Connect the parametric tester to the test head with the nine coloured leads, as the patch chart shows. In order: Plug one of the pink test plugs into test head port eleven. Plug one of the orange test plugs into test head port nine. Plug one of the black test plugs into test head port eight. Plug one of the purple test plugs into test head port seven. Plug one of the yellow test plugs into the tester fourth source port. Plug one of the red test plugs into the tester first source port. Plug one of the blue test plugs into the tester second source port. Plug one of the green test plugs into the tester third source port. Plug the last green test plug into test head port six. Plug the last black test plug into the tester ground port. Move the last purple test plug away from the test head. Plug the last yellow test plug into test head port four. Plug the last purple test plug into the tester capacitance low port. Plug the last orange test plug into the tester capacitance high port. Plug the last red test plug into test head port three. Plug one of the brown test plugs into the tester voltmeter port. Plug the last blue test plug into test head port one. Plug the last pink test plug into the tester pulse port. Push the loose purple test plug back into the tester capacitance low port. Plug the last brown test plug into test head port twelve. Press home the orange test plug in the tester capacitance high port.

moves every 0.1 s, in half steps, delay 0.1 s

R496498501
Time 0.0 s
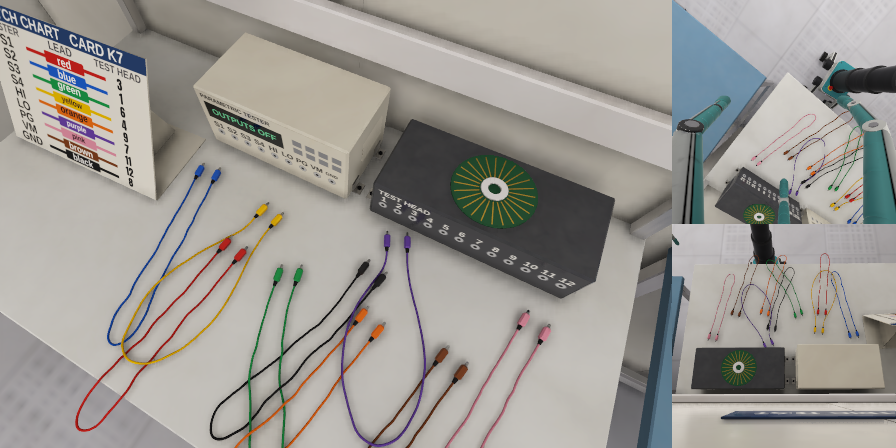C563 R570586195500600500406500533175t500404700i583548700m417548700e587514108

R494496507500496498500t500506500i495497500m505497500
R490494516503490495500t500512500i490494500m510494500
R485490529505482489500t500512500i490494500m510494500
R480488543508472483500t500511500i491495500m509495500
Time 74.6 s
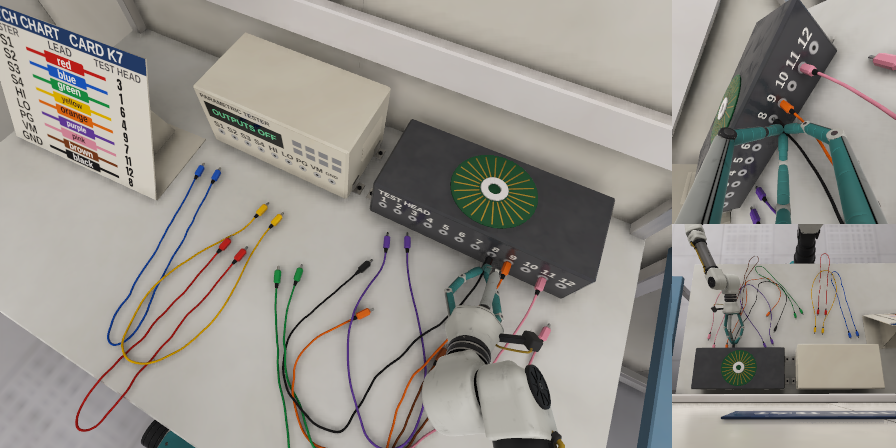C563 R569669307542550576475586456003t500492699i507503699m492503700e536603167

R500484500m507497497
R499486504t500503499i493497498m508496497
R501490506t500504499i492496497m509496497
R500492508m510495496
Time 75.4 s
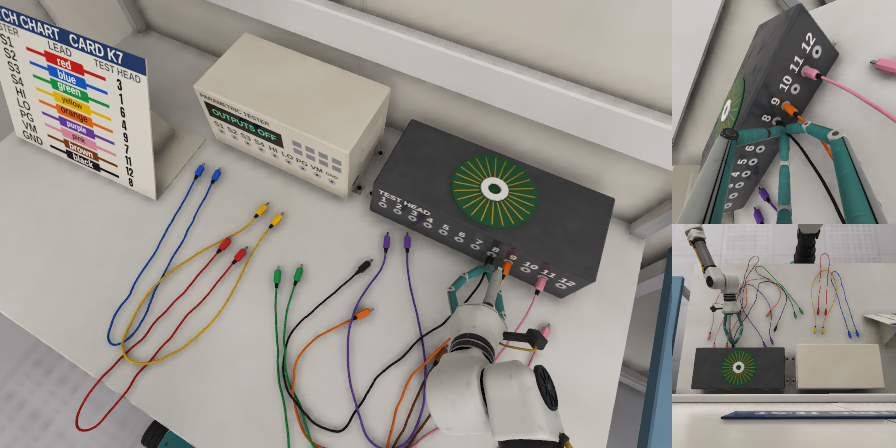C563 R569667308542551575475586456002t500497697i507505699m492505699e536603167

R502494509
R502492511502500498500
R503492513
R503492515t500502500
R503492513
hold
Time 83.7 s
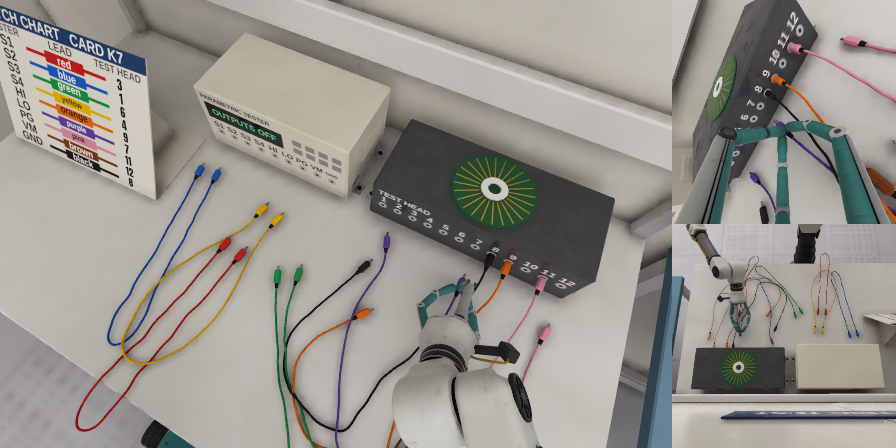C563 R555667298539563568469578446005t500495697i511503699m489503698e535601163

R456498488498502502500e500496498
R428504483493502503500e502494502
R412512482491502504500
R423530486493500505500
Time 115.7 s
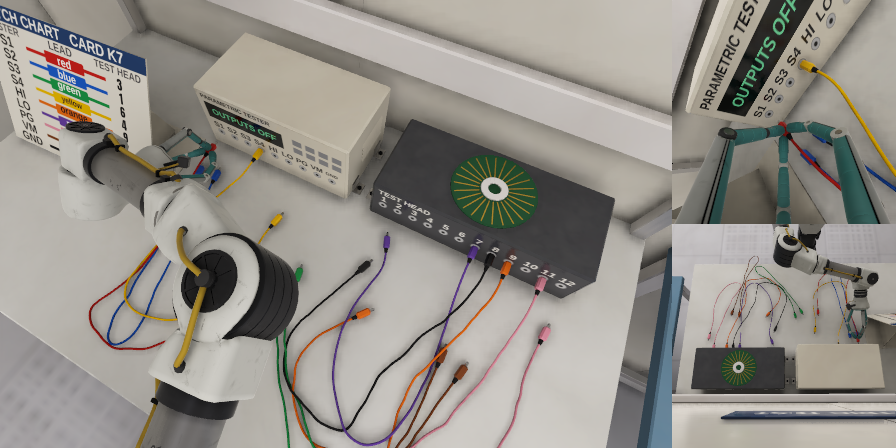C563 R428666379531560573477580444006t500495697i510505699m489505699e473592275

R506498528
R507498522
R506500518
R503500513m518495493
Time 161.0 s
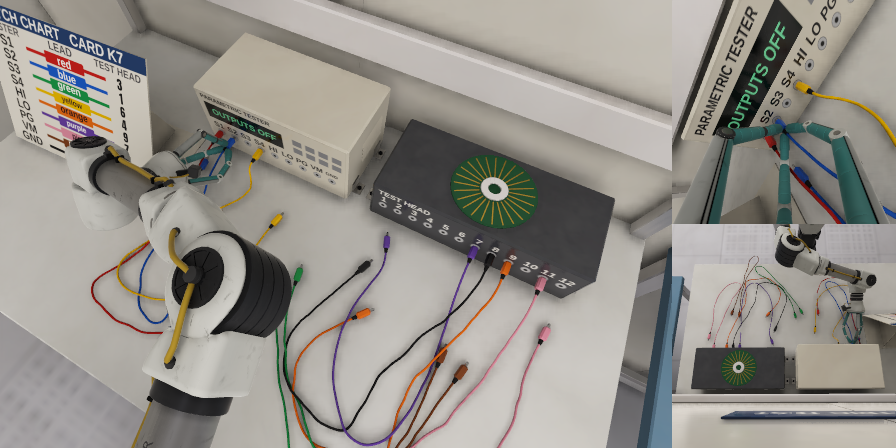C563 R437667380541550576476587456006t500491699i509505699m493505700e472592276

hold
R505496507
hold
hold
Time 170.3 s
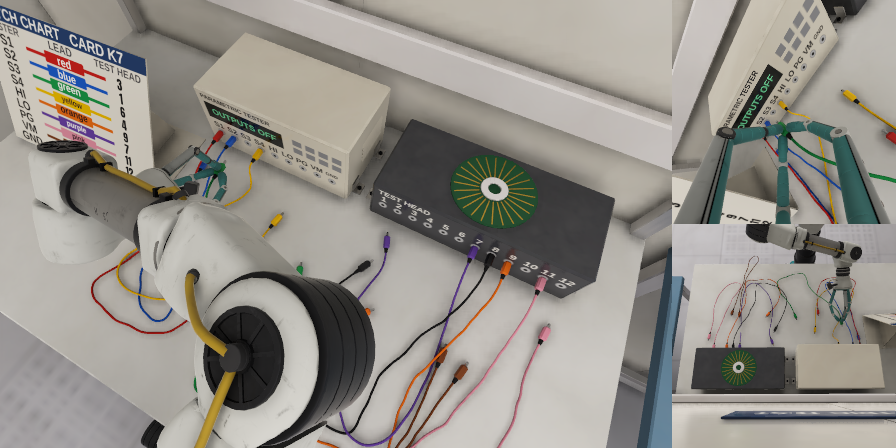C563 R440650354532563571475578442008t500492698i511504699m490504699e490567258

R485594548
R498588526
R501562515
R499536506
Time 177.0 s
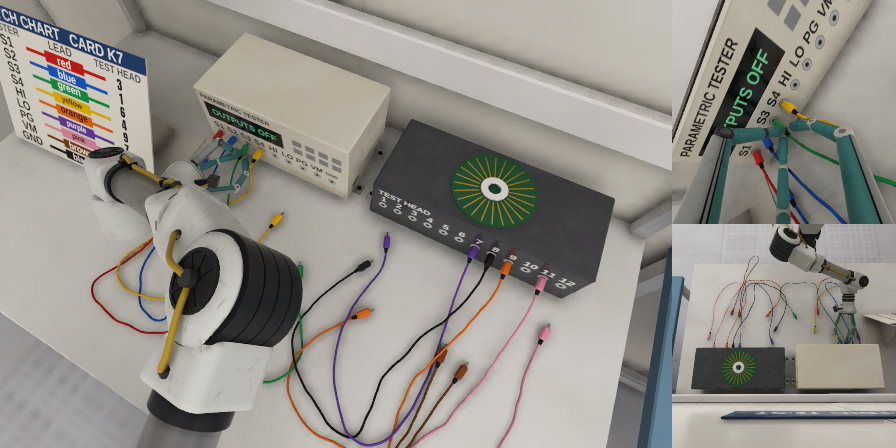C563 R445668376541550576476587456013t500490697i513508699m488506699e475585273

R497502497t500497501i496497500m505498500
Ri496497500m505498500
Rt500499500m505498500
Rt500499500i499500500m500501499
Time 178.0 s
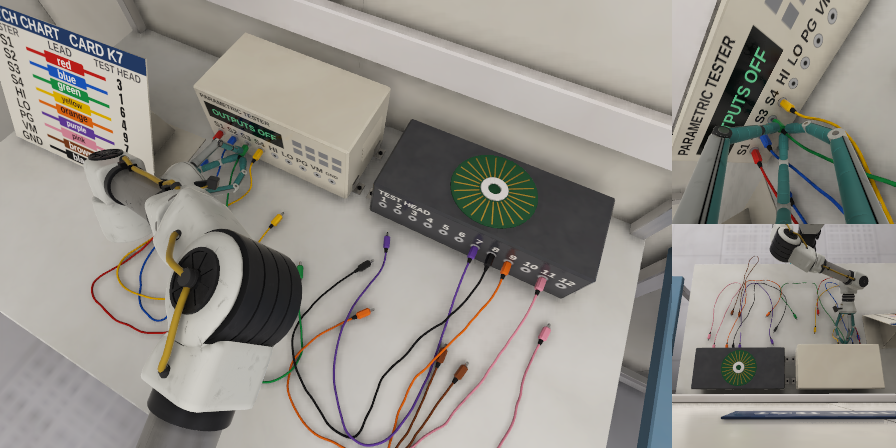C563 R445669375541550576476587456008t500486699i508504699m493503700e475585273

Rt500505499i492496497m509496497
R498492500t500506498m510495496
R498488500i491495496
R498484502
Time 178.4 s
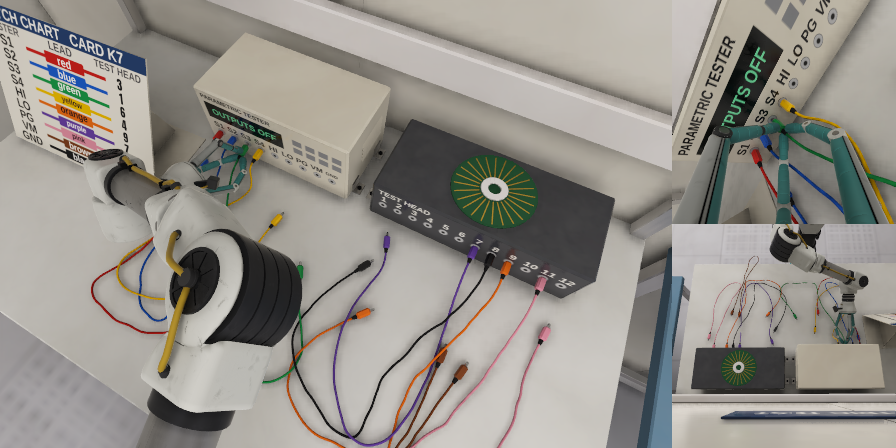C563 R445669375541550576476587456007t500487699i508504699m493503699e475585273

R498484502
R499488504
R501490506
R502492509
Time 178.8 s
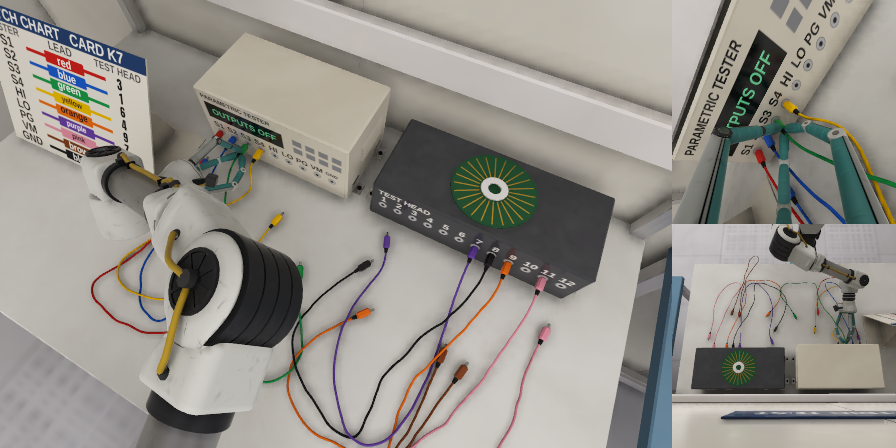C563 R445667375541550576476586456006t500488698i508504699m494504699e475584273

R504494509
hold
hold
R506496510t500505499i489494496m511492496
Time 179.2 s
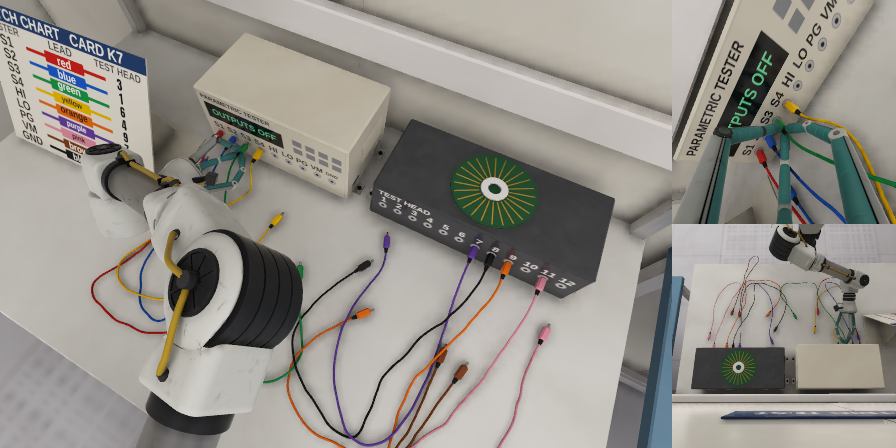C563 R445667376541551576476586455006t500489698i508504699m494505699e475584273

R506496512t500506498i487493495m512491495
R507494514
R507494514
R507494514
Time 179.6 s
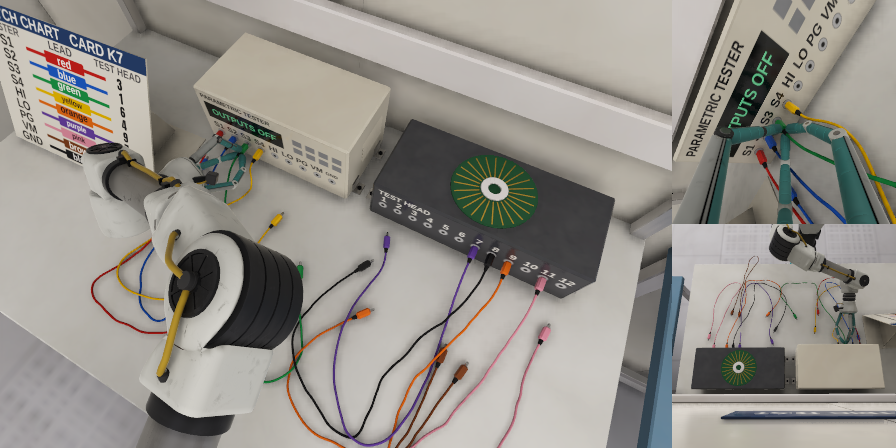C563 R445667376541551576476586455006t500490698i508505699m494506699e475584273

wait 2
R507496514
R509494516
R510494519
R510492519
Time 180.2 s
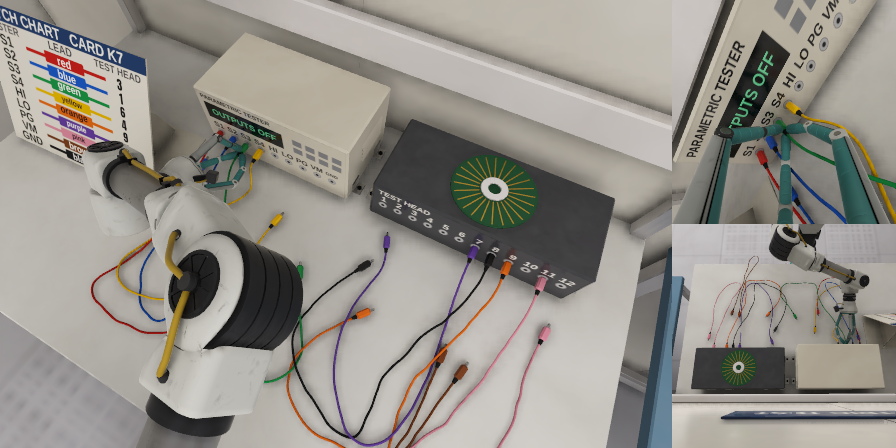C563 R445666376541551575476586455006t500491697i508506699m494507699e475584273

hold
hold
hold
R506494508
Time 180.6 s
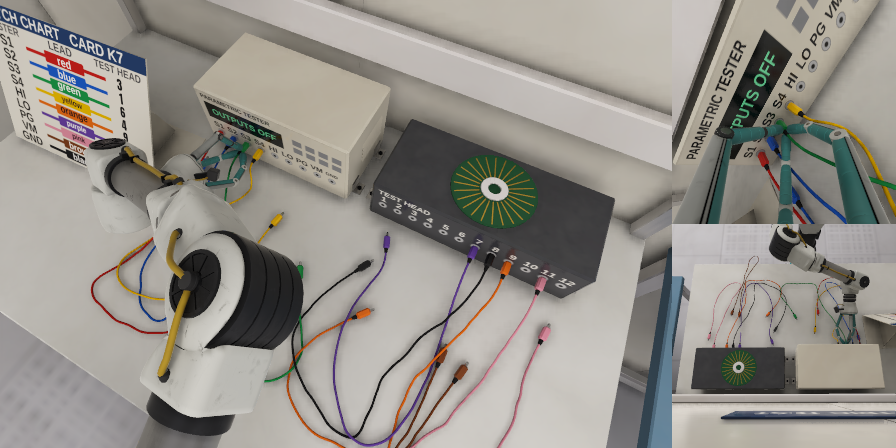C563 R446666377541551575476586455006t500492697i508507699m494507700e475584273

R503496505t500501500i492493497m508492496
R502496502t500495502i500498499m499497499
R498496500t500492502i506501500m493500500
R495492495t500492502i507501500m492501500
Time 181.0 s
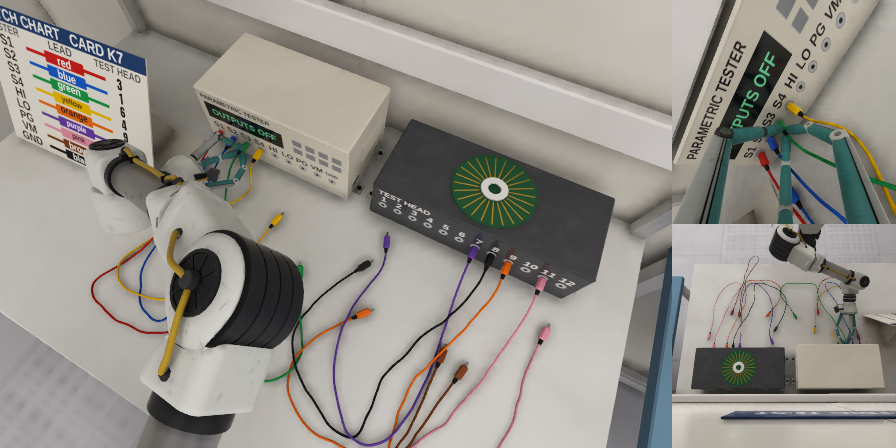C563 R446666377541551576476586455009t500489698i508507699m493508699e475584273

R491484488t500497501i507501501m493500500
R485470478t500494500i507503500m492503500
R483458467t500492500i507504500m493504500
R497454442498494500500t500493500e529454472
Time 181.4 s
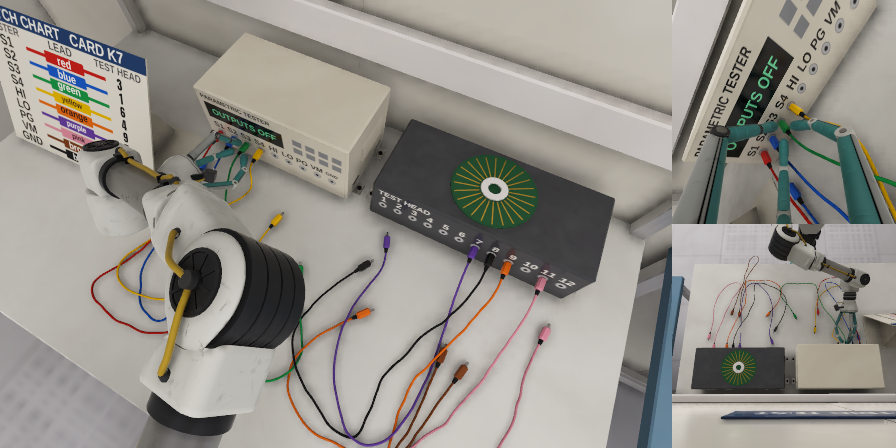C563 R445663375542550576476587456026t500481699i517509699m483510699e476583272

R517460418496490501500e558448454
R545470395494484501500e590444430
R564484381491480502500e615454411
R576492376489476502500e623458395
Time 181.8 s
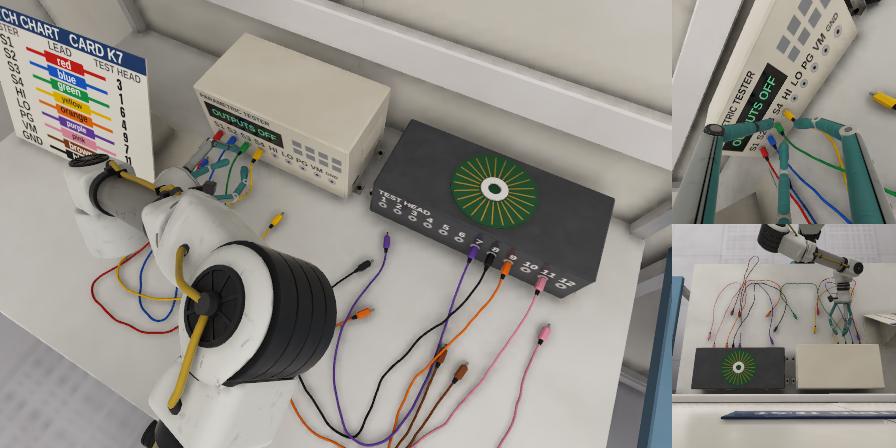C563 R448658362537552577479586453035t500476699i521512699m479512699e483575266

R582496375489476502500e626466381
R580496375489474502500e623474368
R580496375489476504500e618480355
R580496375489476504500e610486341
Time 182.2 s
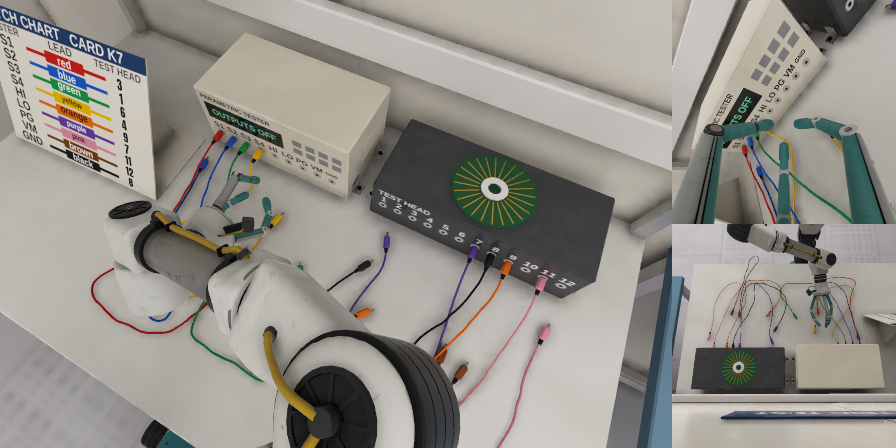C563 R461658343525556579485583446036t500476699i521512699m479512699e503568248

R580498375487476503500e601492326
R578498374487474501500e599516309
R578498374489474502500e603558286
R578498374489474504500e595598267
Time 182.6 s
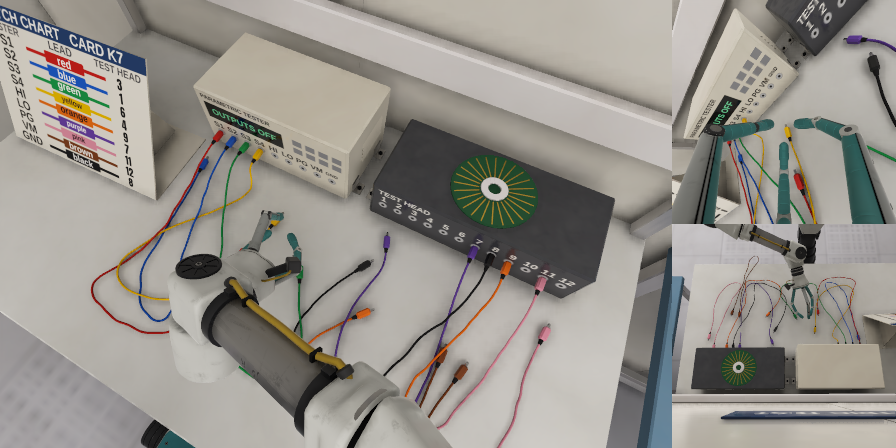C563 R474658322513562578492579439036t500476699i521512699m479512699e521567220

R575500380489476504500e577628263
R562516401491476504500e548634300
R543534428493478503500e526622352
R518548467e515584425
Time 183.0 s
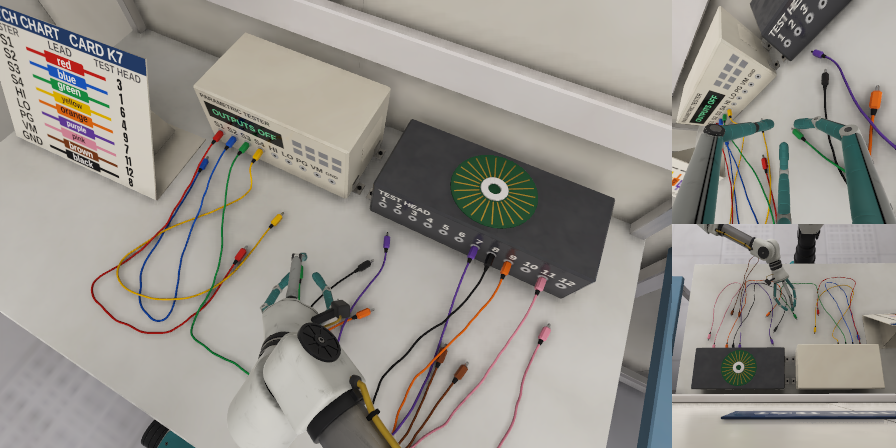C563 R485659304502566575499575434036t500476699i521512699m479512699e534583185

R498546498e506540491
R490532510e503514515
R490518510e501504513
Re500504502
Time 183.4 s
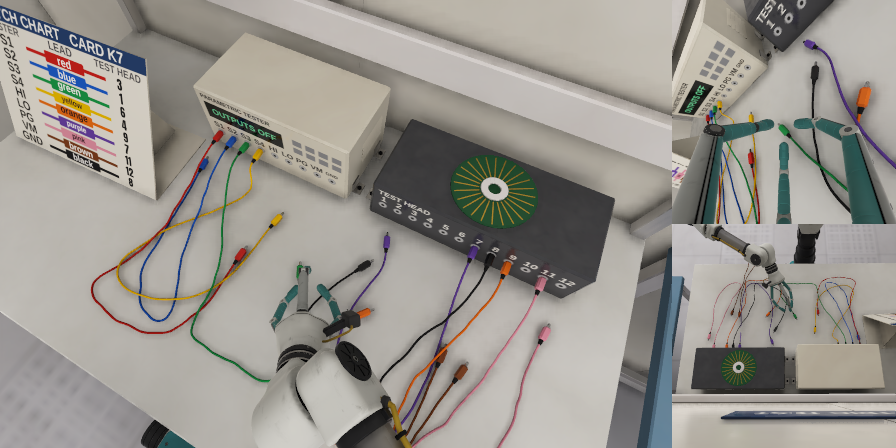C563 R486667302498567574502574433036t500476699i521512699m479512699e536593178

hold
hold
hold
R489504512498502500500t500505500i496498500m504498500
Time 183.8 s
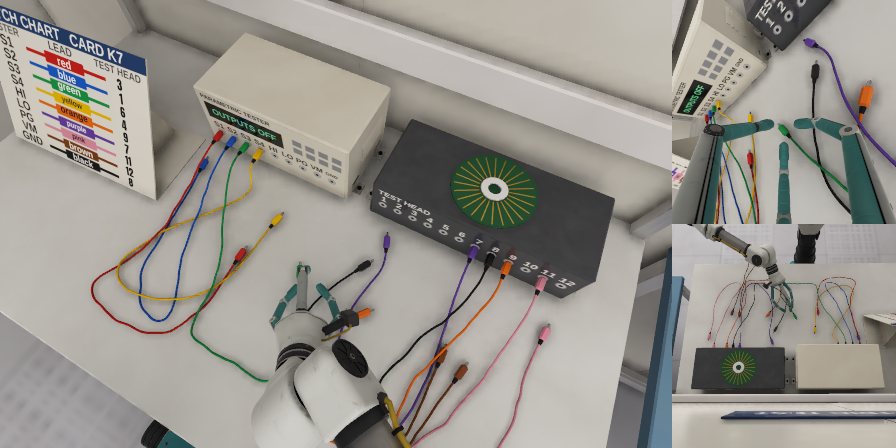C563 R486667302498567574502574433036t500476699i521512699m479512699e536593179

R480512524498504500500
R472522535496506499500i496498500m504498500
R469530538t500503499i497498499m504498499
R475530529498504500500t500507498i492495497m509495497
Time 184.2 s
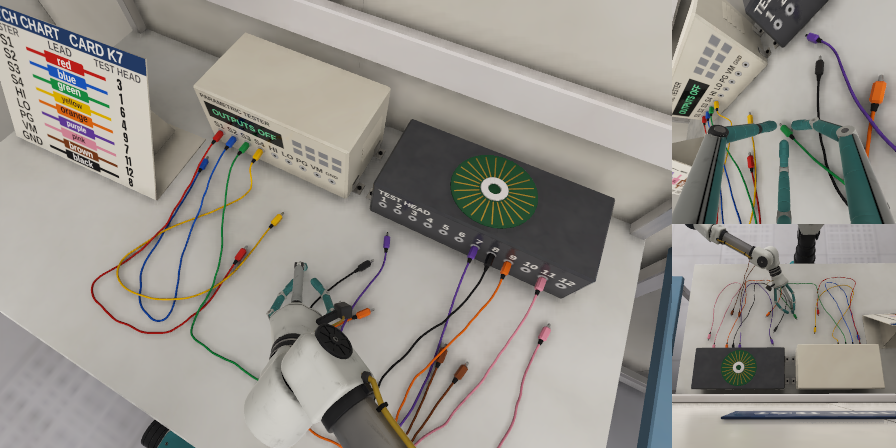C563 R483670306500568573500573432026t500481699i517510699m483510699e536591186

R481530520t500502500i498499500m502499500
R490530510500502500500t500498501i502501501m498501501e500508527
R495528503i504503502
hold
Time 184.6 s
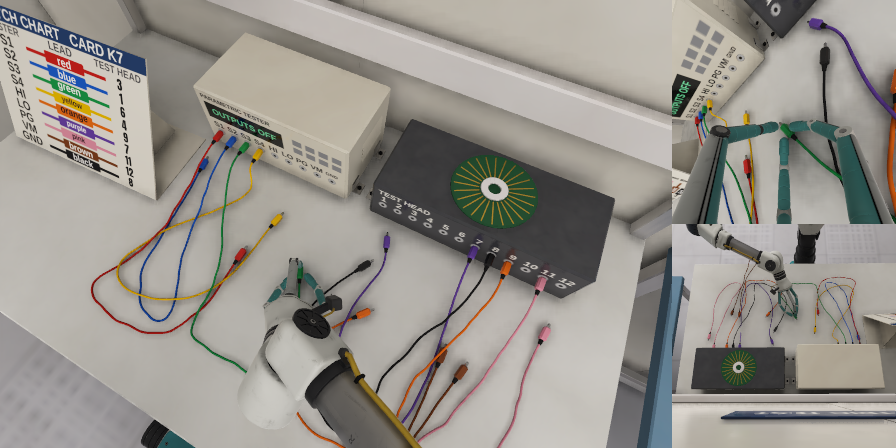C563 R481675309501569573499573431021t500483699i515508699m486508699e536591195

Rt500503500i498499500m502499500
R497504497t500505500i496498500m504498500
R496504499
Rt500505500i497498500m503498500
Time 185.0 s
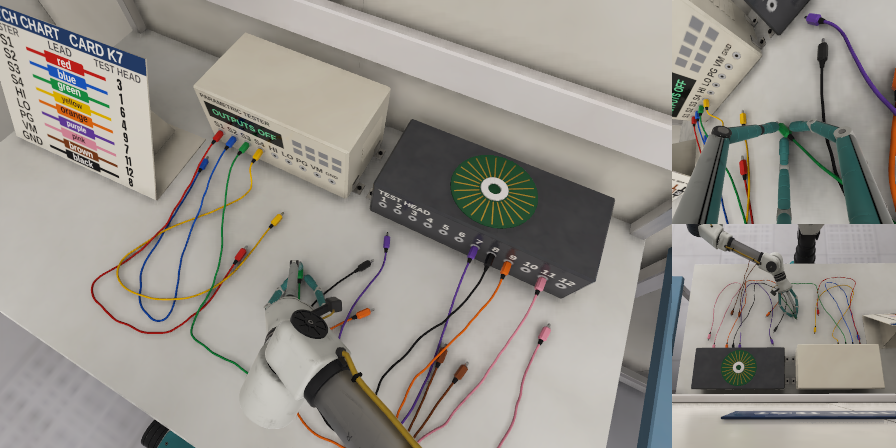C563 R481677309501568573499573432017t500486699i513508699m487508699e536592196

R498502500t500505500i496498500m503498500
Ri500501500m499501500
Rt500502499i496499499m505498499
Rt500506497i491496496m510496496
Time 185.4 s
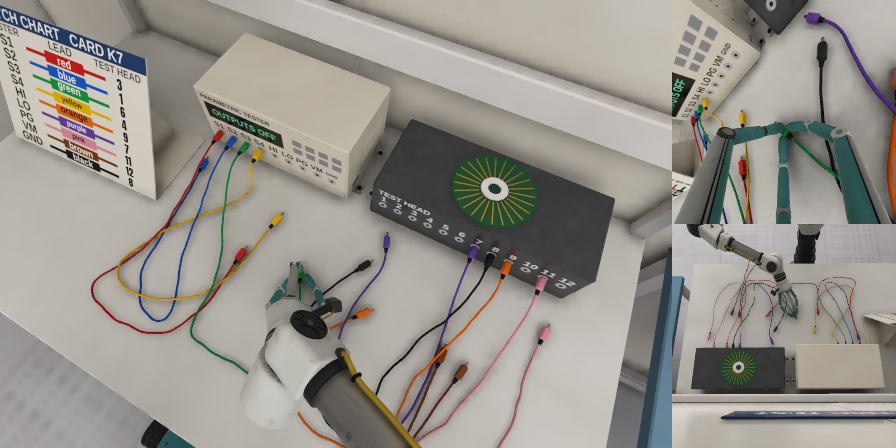C563 R481677309501568573499573432012t500490700i512506699m488506699e536592197

Ri490495496m511495496
Rt500506498i489495497
Ri489496497m511496497
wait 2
R496478499m511496496
R496452499
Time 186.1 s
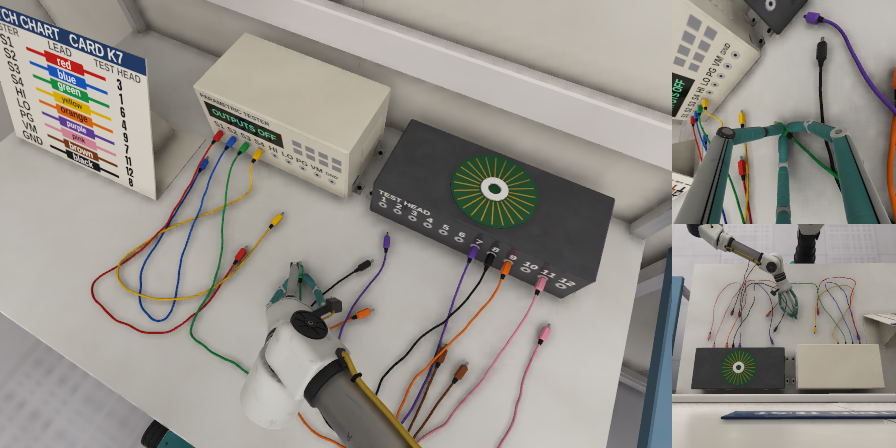C563 R481677309501568573499573432008t500492698i511505699m489505699e536592196

R496416499e495466468
R495390497t500503499i488496496e493454457
R501372496500502500500m512496496e491450451
R512368492500504500500
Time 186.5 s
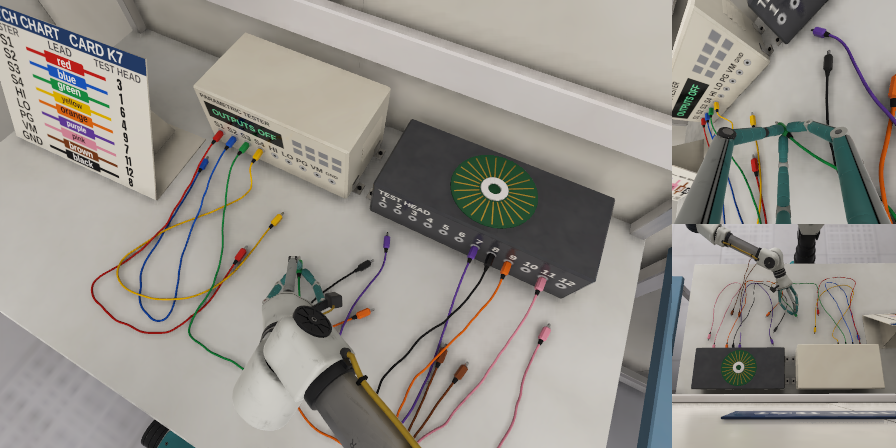C563 R481667309501569573499573432008t500493698i511505699m489505699e535588193

R543386489502512500500
R575412484502518498500i488497496
R603448481504526499500e504528421
R619474480504530499500e505538423
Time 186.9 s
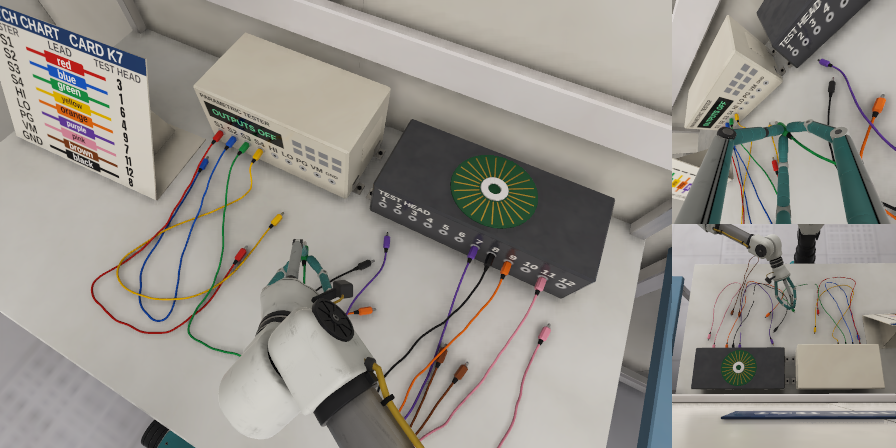C563 R487649308505568573496573432008t500493698i511505699m489505699e534583184

R628490480504532499500m512497496e504542429
R632496481505532497500e502544437
R632498481505532497500e501542443
R632498481505532497500e500538449
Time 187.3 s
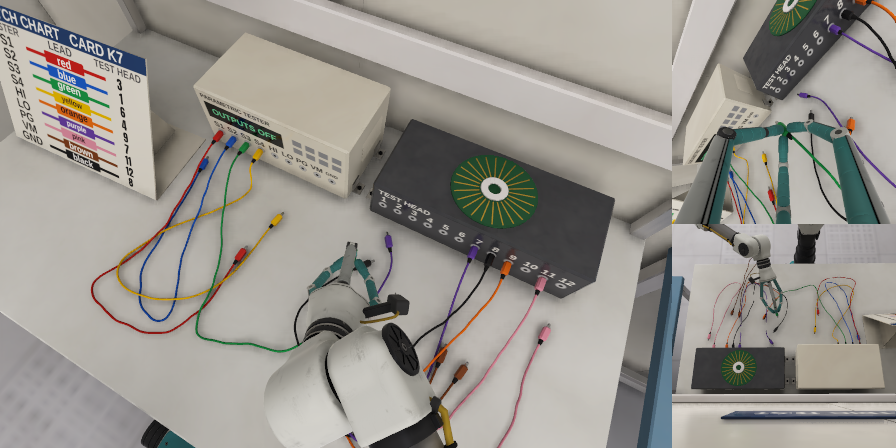C563 R508645305517566573485575436008t500493698i511505699m489505699e535589173

R630498479505532497500e497534458
R630504481505532497500t500502500e497530467
R620526487505530497500e499528477
R606552494504526499500e502526492
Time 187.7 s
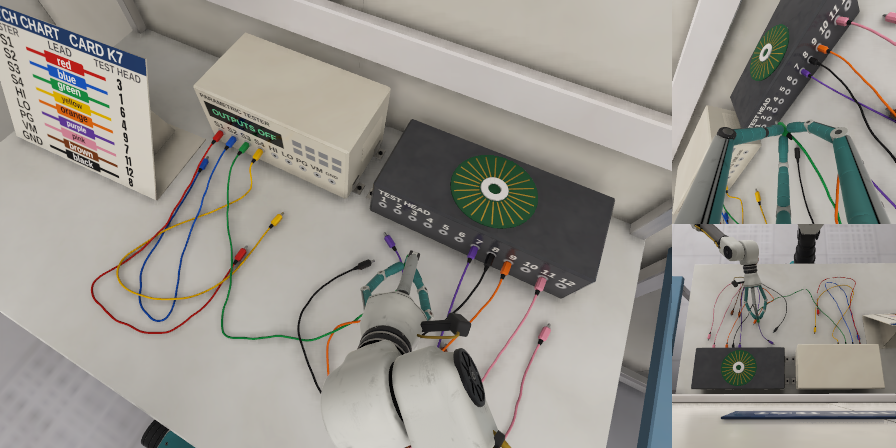C563 R531646302531564571475577441008t500493698i511505699m489505699e534594166

R575582503502518498500m513498495e506528508
R545598508
R520592511
R508574510i488497496
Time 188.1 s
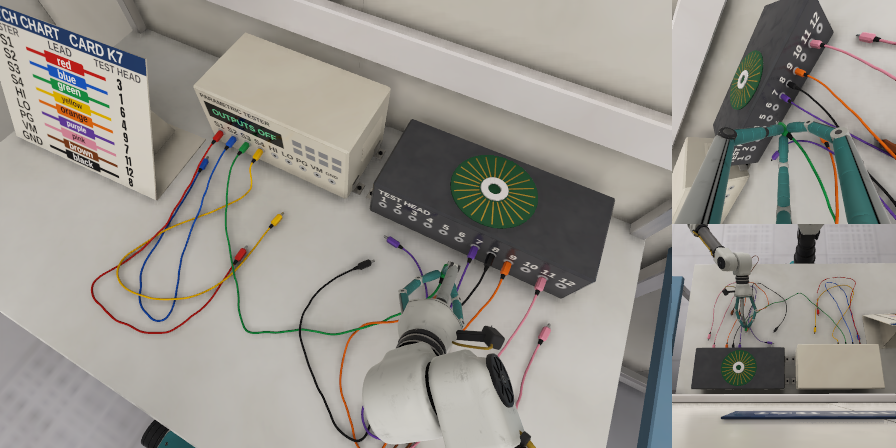C563 R546657301539563568469578446008t500493698i511505699m490505699e535598166

R501544506
R497522503
hold
hold
